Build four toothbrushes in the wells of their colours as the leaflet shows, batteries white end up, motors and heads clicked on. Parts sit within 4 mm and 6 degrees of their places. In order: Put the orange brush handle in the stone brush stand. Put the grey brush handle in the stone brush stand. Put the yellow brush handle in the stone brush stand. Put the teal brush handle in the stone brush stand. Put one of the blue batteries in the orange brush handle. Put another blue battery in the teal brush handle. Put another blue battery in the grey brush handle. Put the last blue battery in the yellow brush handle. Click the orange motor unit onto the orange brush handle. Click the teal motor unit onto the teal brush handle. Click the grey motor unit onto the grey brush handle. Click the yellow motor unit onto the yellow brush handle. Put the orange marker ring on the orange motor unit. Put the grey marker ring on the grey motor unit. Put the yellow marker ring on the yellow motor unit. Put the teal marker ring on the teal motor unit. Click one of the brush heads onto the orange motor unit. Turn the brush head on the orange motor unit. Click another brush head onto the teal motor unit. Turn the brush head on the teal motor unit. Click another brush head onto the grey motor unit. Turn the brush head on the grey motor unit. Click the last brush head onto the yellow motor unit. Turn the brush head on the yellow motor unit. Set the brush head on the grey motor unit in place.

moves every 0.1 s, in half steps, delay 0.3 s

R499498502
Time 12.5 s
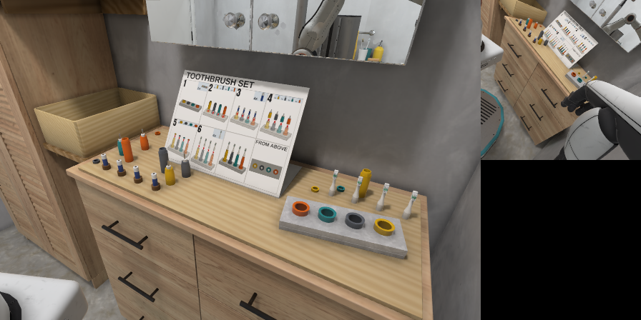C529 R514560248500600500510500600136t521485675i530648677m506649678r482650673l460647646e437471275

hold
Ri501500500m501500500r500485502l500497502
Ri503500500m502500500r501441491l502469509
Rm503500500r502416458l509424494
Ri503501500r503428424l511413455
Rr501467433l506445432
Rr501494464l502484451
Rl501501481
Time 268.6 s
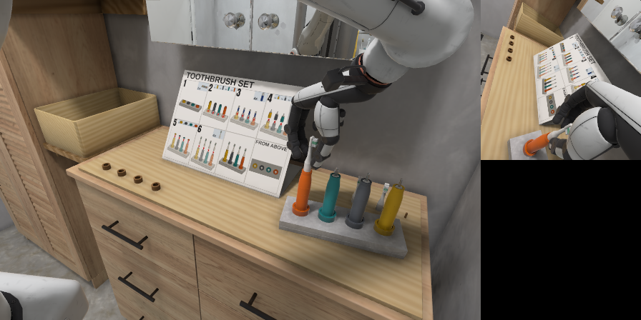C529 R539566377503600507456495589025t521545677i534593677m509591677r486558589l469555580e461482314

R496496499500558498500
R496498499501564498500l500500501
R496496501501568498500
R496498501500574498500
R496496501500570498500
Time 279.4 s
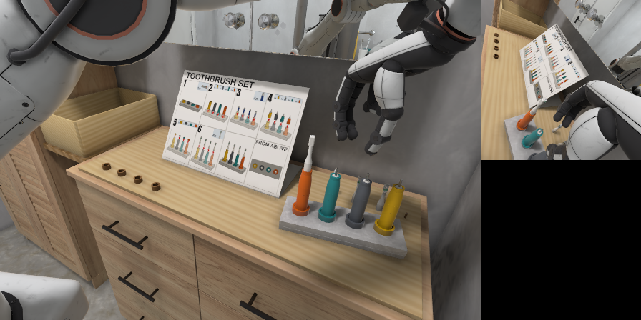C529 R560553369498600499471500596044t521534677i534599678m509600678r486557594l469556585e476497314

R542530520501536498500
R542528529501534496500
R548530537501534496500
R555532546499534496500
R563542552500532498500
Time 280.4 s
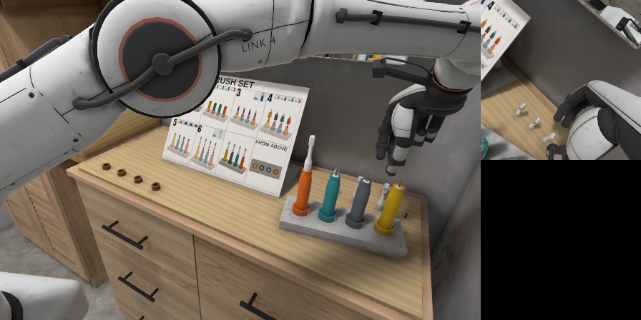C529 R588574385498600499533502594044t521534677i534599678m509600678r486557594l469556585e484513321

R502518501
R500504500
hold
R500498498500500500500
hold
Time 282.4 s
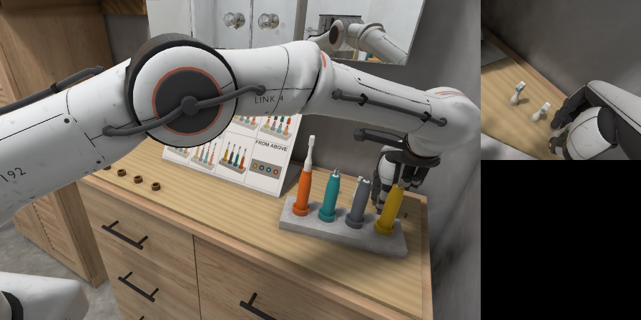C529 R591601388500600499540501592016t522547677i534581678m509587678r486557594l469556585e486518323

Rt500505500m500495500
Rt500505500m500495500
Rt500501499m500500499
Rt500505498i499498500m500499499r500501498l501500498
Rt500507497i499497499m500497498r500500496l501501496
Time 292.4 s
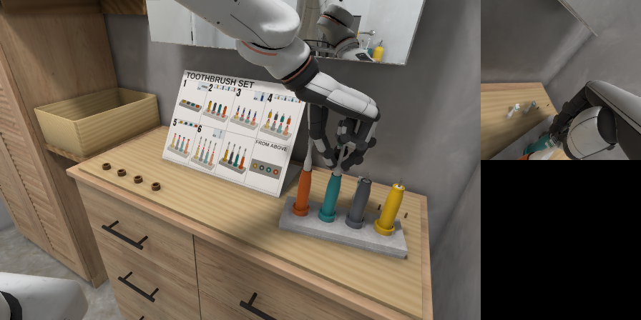C529 R552567374513599496598487512000t522557675i533570677m508581678r485561579l469559572e433468314

R500500498
Ri499498499
Rt500504499i500499500m500497499
Rt500499500i500501500m500501500
hold
Rt500498500i500502500m500502500
Rt500498500i500503500m500502500
Rt500496500i500504500m500503500r501500500l499500500
Rt500492501i501516501m500508500r501499502l499499502
Rt500492501i501519501m501509500r501497509l501497508
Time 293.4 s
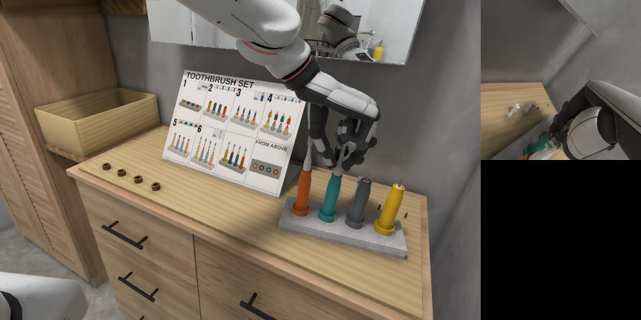C529 R552567374513599496599488512000t522556676i533572677m508582678r485561579l469559572e433468314

Ri501518500m501508500r499498506l501498505
Ri499505500m501501500r500496506l502498508
R499496496501494506500i499497500m500496500r500497505l501499506
R500494492503484514500m500494500
R501492489507478519500
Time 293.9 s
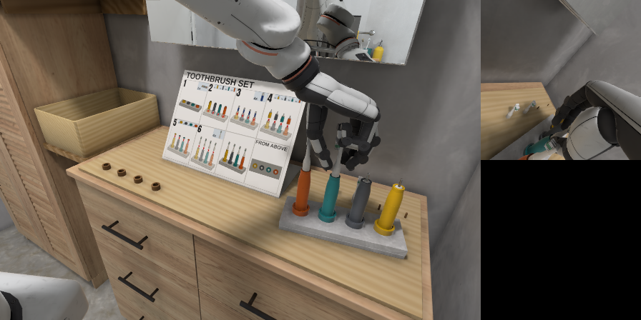C529 R552567374513599496599488512023t521547677i534591678m509592678r486559586l469557578e433468314

R500494492506472515500r499501502l501500501
R499494496504464507500i500499500
R498496499502460501500r500501502
R500496498502460500500r500501502
R499498496500460500500
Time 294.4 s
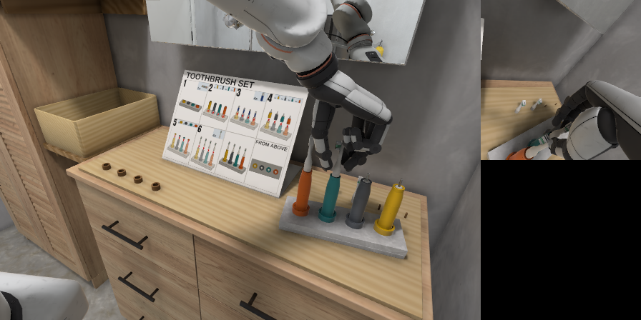C529 R552567373502600500596498526020t522546677i533588678m509587678r486556591l470556584e435469312

R500498498502460500500
R500498498502458501500
R500498498502454501500
R500498500502452501500
R500496498502450501500
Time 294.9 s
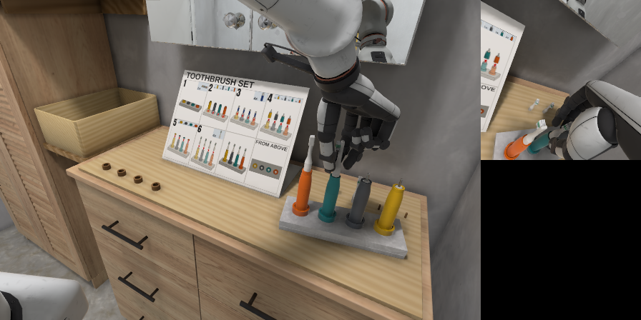C529 R552566373501600501578498563020t522546677i533587678m509587678r486557594l470556584e440470309

R500498498502440501500
R500498498502432501500
R500500498502428501500
R500498498500428502500
R499500496500434502500
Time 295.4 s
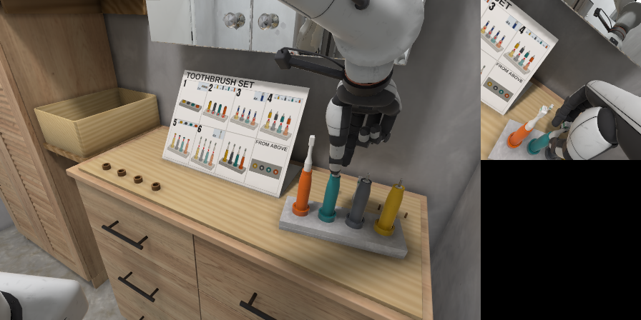C529 R553566373501600501543499590020t522546677i533587678m509587678r486557594l470556584e448474309

R498500499500444502500
R496500499500452502500
R498498499499460504500
R498500499499474504500
hold
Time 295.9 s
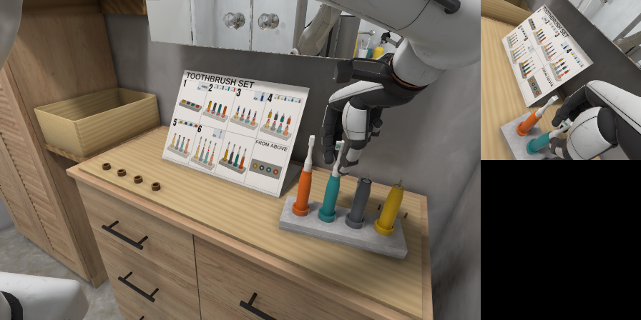C529 R553566372501600502483498598020t522546677i533587678m509587678r486557594l470556584e465485312

hold
hold
Rt500501500m500499500
Rt500505500i500496500m500495500
hold
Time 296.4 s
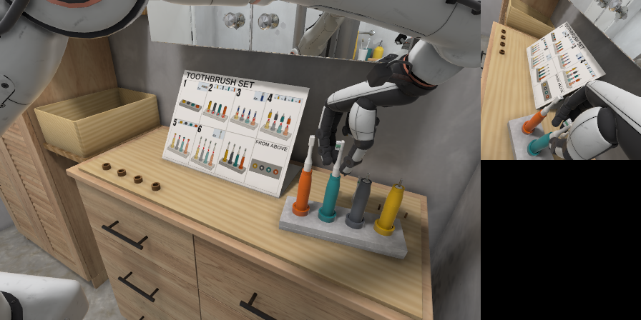C529 R553566372499600502463498593020t522546677i533587678m509587678r486557594l470556584e472492314

Rt500505500i500495500m500495500
Rt500505500i500495500m500495500
Ri500495500m500495500
Rt500504500i500495500m500495500
Rt500499500i500495500m500500499
Ri500495500
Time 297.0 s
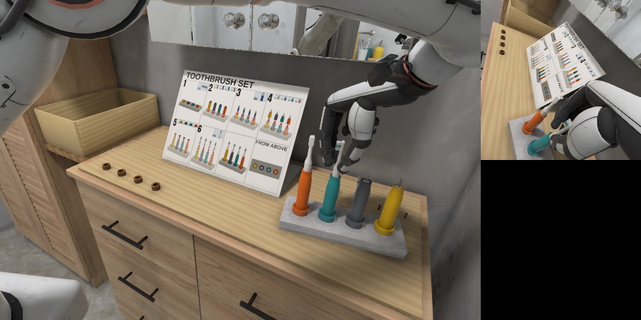C529 R553566372498600502463498593007t522553677i533581678m509580678r486557594l470556584e472492314

Rt500505498i500499499m500497498r500500499
Rt500509498i499499499m499495499r500500496l500500497
Rt500508498i500501499l501500496
Rt500504499i500501500m500496499r500500496
Rr500500496l501501496
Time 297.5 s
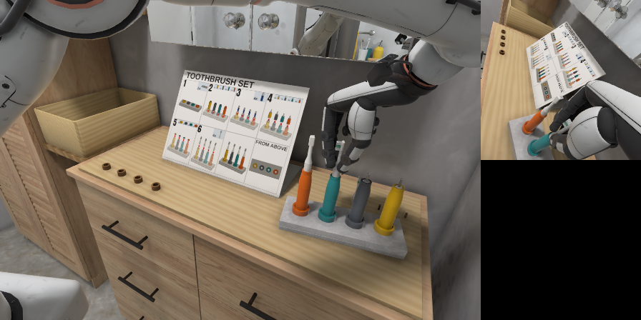C529 R553566372498600502463498593002t522553677i533575678m509579677r486557593l470556584e472492314

R498498499r500501497l500501497
R498496499498512499500t499504499
R498492500495528497500r499502499
R496492501495542497500t499505499r499501498
R496492501497552497500t499506498i500499500m499495498r499501498l500501499
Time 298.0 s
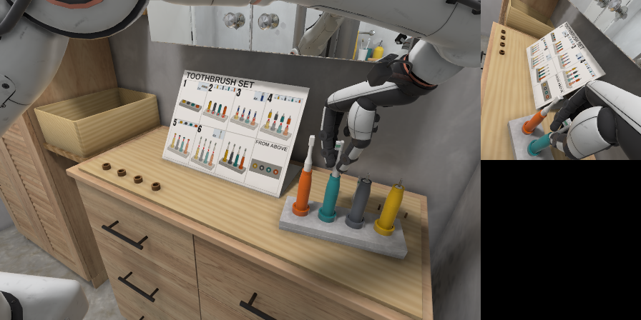C529 R553566372499600501467498594002t522554677i533576677m509579678r486557587l470557578e471491314

R496494501500562498500r500501497l500501498
R496496501501574498500t499507498m499494498r500501497l500501497
R496496501501576496500m500494497r500501497l500501497
R496494501499572496500r500501497l500501497
R496496501499566496500r500501497
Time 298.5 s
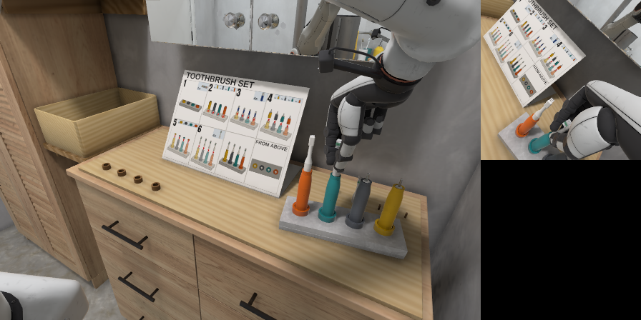C529 R553566372499600499510501599001t522554677i533575677m509579678r486559584l469558576e460481312

R498496500501558496500r500502498
R498496500500552498500
R496496501498548499500
R497496503499546496500
R496496501499544496500
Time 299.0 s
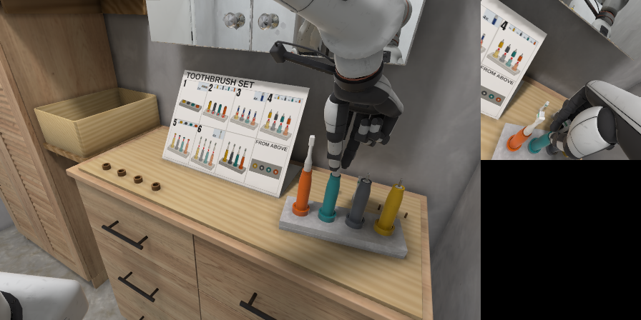C529 R552566372498600500570501572001t522555677i533575677m509579678r486561580l469559573e442471310

R496496501498542499500
R499496502498540499500
R500496502500538498500
R498498500500524498500
R498500499
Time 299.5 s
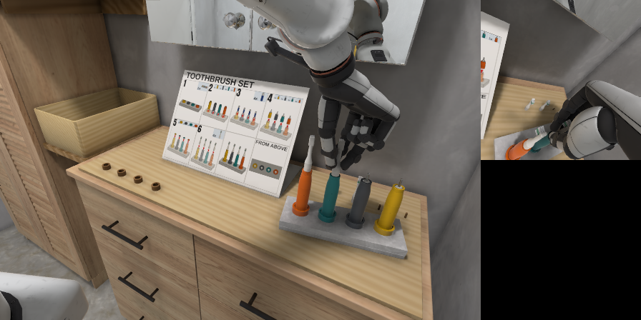C529 R552566373499600500593501538001t522555677i533575677m509579678r486561580l469559573e437469311

R498500499498502500500
R498498500498500500500
R498498500
Rm499493497r499500499l501500499
hold
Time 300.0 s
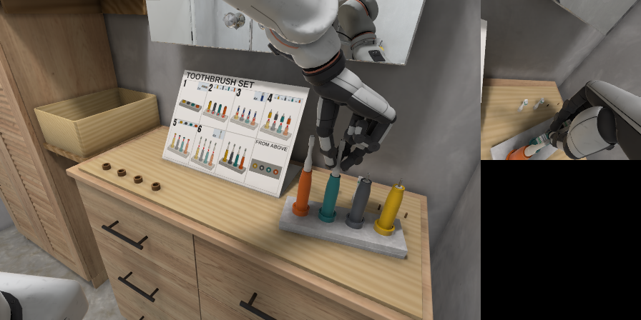C529 R552566373499600500596501527001t522555677i533575677m509579678r486561580l469559573e436469312

hold
hold
R498496499502492500500
R498496499501486498500
hold
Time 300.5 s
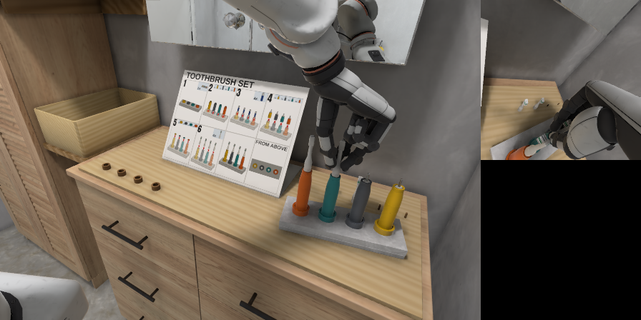C529 R552566373499600499596501528001t522555677i533575677m509579678r485561579l469559572e436469312

R498498499500496500500
hold
hold
Rt498504498m500495497
Rt499501500m500498499l500501500
